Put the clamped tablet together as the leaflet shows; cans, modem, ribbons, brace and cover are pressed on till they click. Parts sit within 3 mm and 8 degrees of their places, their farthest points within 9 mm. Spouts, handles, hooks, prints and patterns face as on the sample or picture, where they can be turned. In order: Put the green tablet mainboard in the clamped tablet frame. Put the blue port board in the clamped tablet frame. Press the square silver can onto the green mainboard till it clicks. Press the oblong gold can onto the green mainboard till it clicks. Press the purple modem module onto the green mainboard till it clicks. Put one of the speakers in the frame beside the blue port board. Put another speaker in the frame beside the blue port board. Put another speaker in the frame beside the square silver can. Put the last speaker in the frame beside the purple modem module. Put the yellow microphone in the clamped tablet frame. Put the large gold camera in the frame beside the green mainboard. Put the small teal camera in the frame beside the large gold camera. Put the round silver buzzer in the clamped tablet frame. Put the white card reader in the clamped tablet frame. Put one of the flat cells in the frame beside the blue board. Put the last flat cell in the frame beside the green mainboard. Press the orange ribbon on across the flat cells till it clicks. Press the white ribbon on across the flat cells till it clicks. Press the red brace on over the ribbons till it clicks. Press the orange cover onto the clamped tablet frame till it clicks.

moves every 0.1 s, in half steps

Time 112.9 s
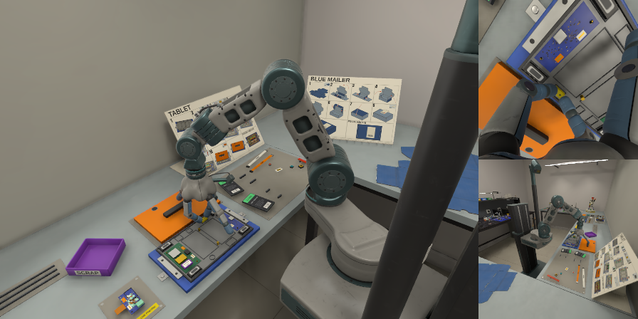C531 R465654421500600500432500427012t500484657i623500639m500516657r379500640e524548413

hold
R502496500
R502490500t500501500
R500480500
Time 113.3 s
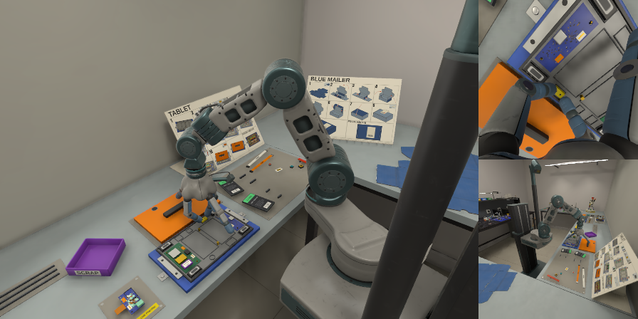C531 R465653421500600500432500427014t500483658i624500638m500516657r376500638e524548413

R500468500
R500466500
R500470500
R500480500
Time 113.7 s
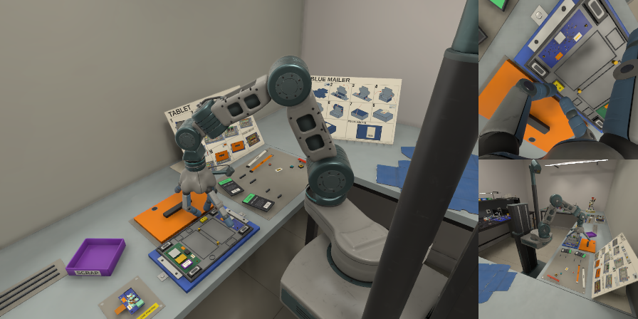C531 R465646421500600500432500427013t500484658i624500638m500516657r376500638e527546412

hold
hold
hold
Rt500493499i496500504m500505500r510500508
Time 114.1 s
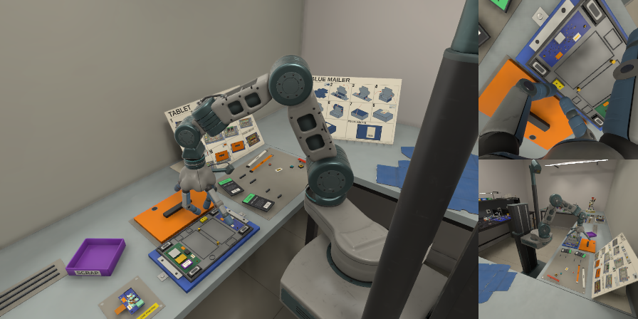C531 R465645421500600500432500427014t500483658i624500638m500516657r376500638e528546412

Rt500491500i490500509m500506500
Rt500479506i490500509m500512504r511500508
Rt500479506i489500508m500512504r511500507
Rt500478504i489500508m500512503r511500507
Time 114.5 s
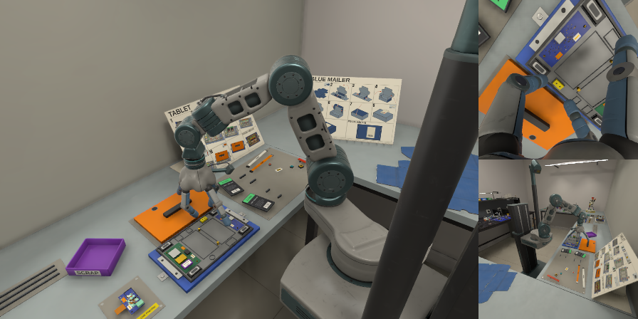C531 R465645421500600500432500427049t500460663i612500648m500529660r390500648e528546412

Rt500478502i489500507m500512503r512500507
Rt500478501i488500507m500512503r512500506
Rt500478499i491500505m500513502r512500506
Rt500478497i492500504m500513501r512500505
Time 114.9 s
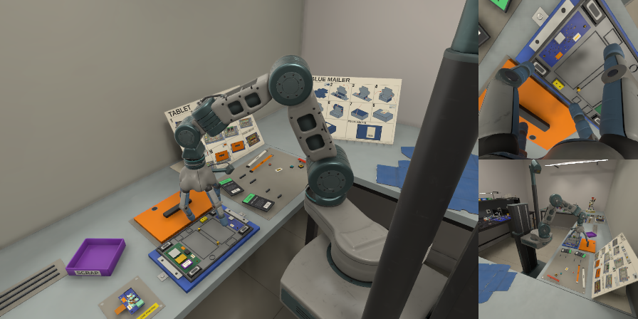C531 R465645421500600500432500427092t500432664i599500656m500543663r404500656e528546412

Rt500478495i494500503m500513501r512500505
Rt500478494i495500502m500513501r512500504
Rt500478492i496500501m500513500r511500503
R500500502t500460476i492500502m500528497r513500502
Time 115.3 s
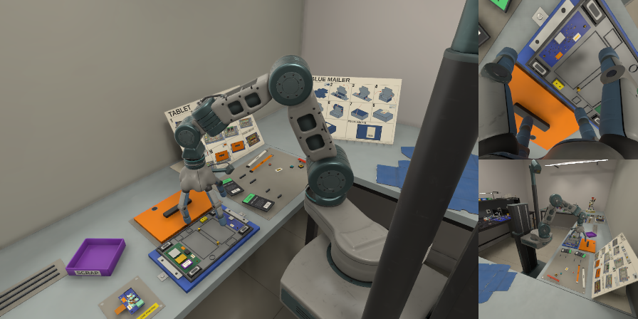C531 R465645421500600500432500427138t500402655i593500658m500559664r418500661e528546412

R507500507i491500502m500528496r512500501
R518500515500502500500i489500503m500528494r511500501
R532500528500504502500i489500502m500527490r510500500
R546500540500506502500i490500501m500526488r510500499
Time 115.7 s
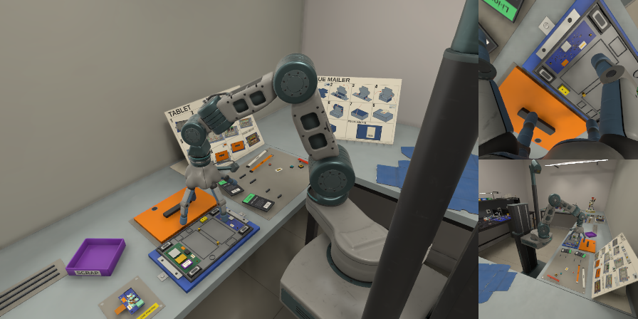C531 R469645425500600500430500428160t500374636i580500661m500595656r432500662e531545413

R564502553500508500500i491500500m500525486r509500499
R577502564500508498500i491500500m500524484r508500498
R581502570500506500500i490500500m500519486r508500498
R585502573500506500500i490500499m500512490r508500497
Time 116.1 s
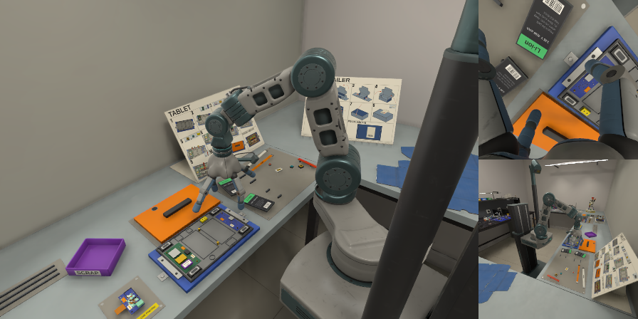C531 R485646439499600500427499432160t500374636i568500662m500622639r443500659e542543417

R589504574500508500500i491500499r507500498
R589502576500508498500i491500498
R589502574500506498500i491500498
R587502573500506498500i491500497
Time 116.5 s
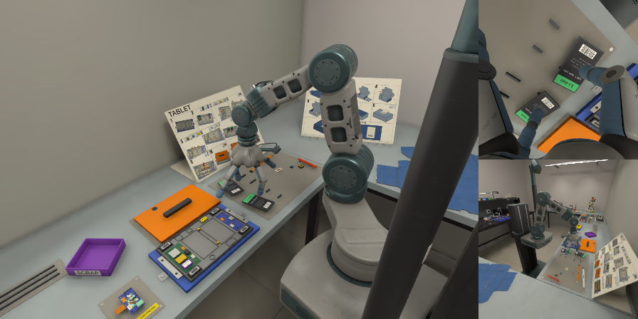C531 R502646452500600500424500435160t500374636i558500660m500625637r448500658e554542420

R587504573500508500500i493500498
R587504575500508500500
R587502575502508500500
R587502573502508498500e541508523
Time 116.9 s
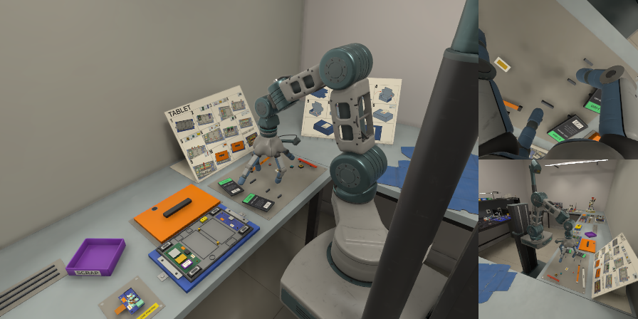C531 R523647470499600500420499440160t500374636i552500658m500625637r448500658e562543424

R587502573500508498500
R589502576500506500500
R587504575502506500500
R587504571502508498500
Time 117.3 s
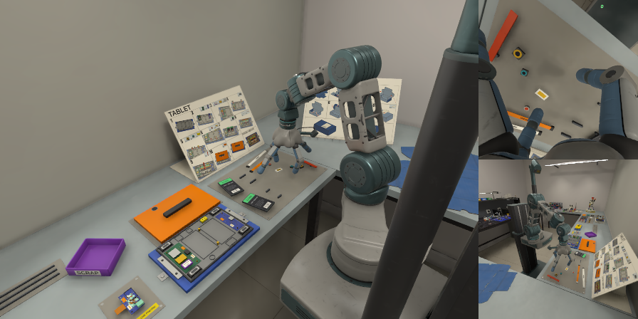C531 R541648486500600500418500443160t500374636i551500658m500625637r448500658e570545430

R582506568500508498500
R575512563500508500500
R558520550502508500500
R543526536502506500500
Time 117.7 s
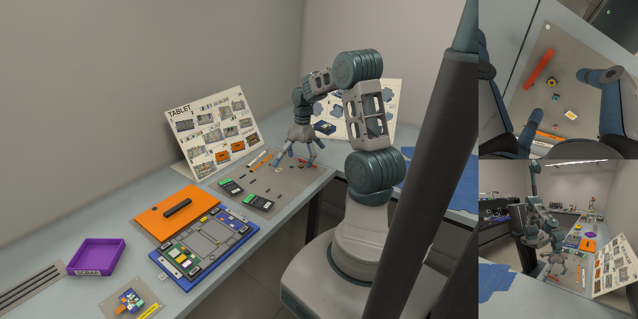C531 R556651498500600500414499448160t500374636i551500658m500625637r448500658e575548438

R521524520502504498500
R509520508500504498500
R500510500
hold
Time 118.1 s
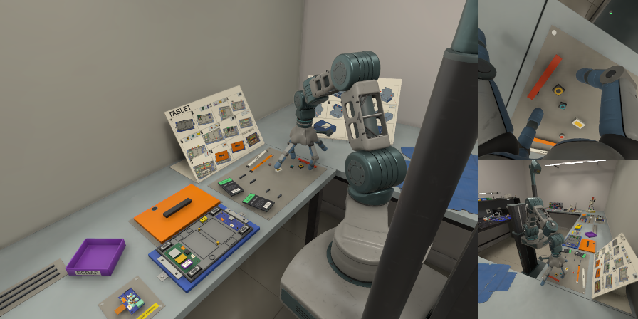C531 R558654500500600499413500450160t500374636i551500658m500625637r448500658e575550441

R498500500502500500500
R500500500
hold
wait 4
Ri497500501r504500501
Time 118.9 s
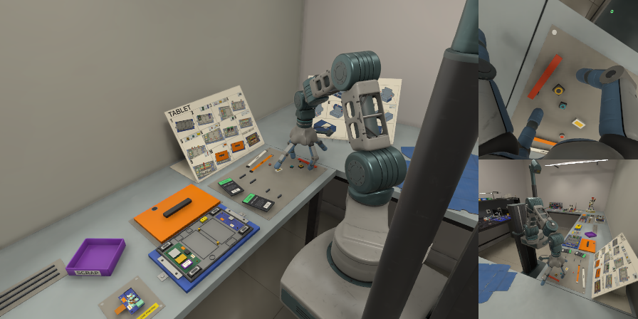C531 R558654500500600500413500450160t500374636i551500658m500625637r448500658e575550441

Rr503500501
Ri492500499r508500499
Ri492500499r508500499
Ri492500499r508500499
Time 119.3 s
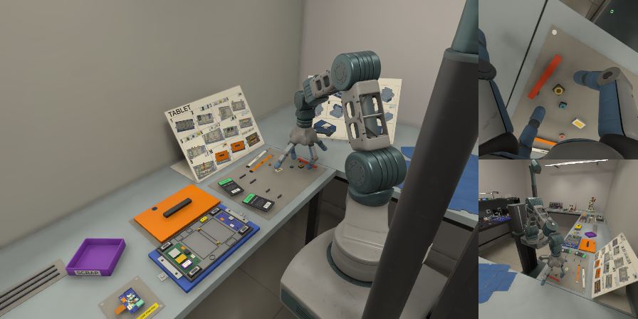C531 R558654500500600500413500450160t500374636i545500658m500625637r455500658e575550441

Ri492500498r508500498
Ri492500498r508500498
Ri492500498r508500498
Ri492500498r508500498
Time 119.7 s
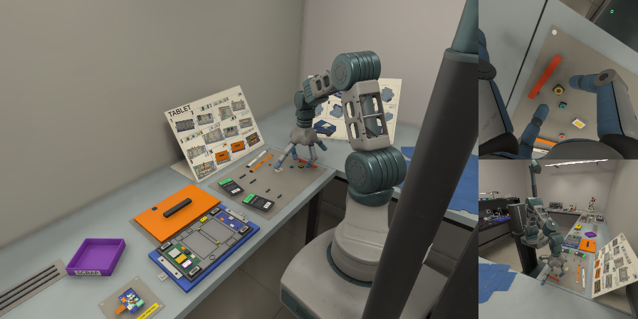C531 R558654500500600500413500450160t500374636i537500656m500625637r463500656e575550441

Ri492500498r508500498
Ri492500497r508500497
Ri492500497r508500497
R500502500i495500498r505500498
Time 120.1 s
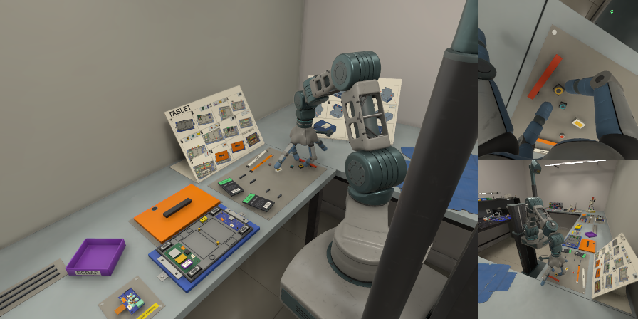C531 R558654500500600500413500450160t500374636i527500653m500625637r473500653e575550441

R500514500i495500498r505500498
R498526500i495500498r505500498
R498528500i495500498r505500498
R500522500i495500498r505500498
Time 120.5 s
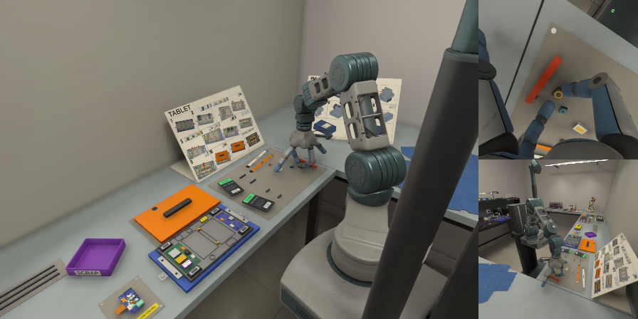C531 R558659499500600500413500450160t500374636i520500651m500625637r480500651e574551443

Ri495500498r505500498
Ri495500498r505500498
Ri495500497r505500497
Ri495500497r505500497
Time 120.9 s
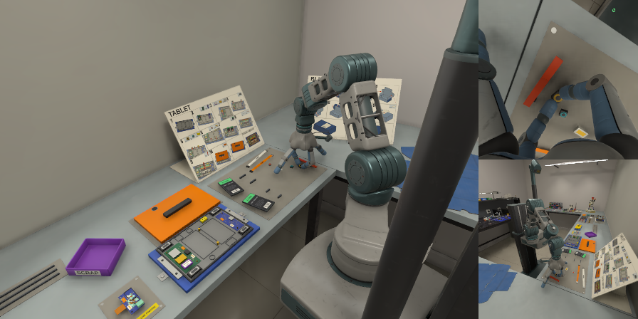C531 R558660500500600500413500450160t500374636i515500648m500625637r485500648e574552444

Ri490500494r510500494
Ri490500494r510500494
Ri490500493r510500493
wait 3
R500492500
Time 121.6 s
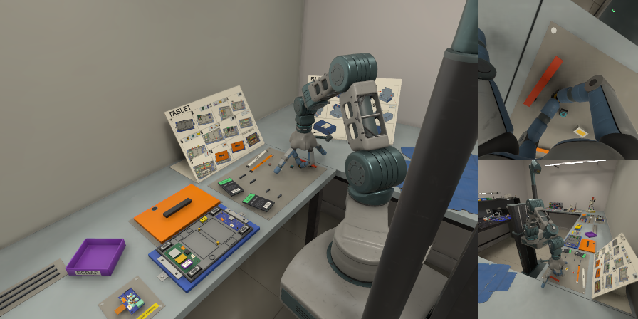C531 R558660500500600500413500450160t500374636i511500646m500625637r489500646e574552444

R498480498
R488466490
R473460477
R452468458500496500500
